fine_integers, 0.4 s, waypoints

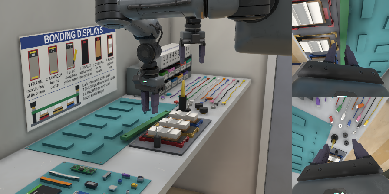R 352 -320 199, 0 0 -100, -81 -59 0, 74. L 397 2 71, 0 -5 -100, 97 -25 1, 30. Base. Camera -133 1186 476, 40 -87 -27, -91 -42 0
35182,-31985,19888,27995,-14150,-17,7354,39736,185,7111,24530,19019,-519,3023,0,0,0

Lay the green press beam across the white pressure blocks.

35166,-32006,19893,27979,-14132,-42,7354,40982,1561,5209,22680,21212,-593,3023,9,-13,5
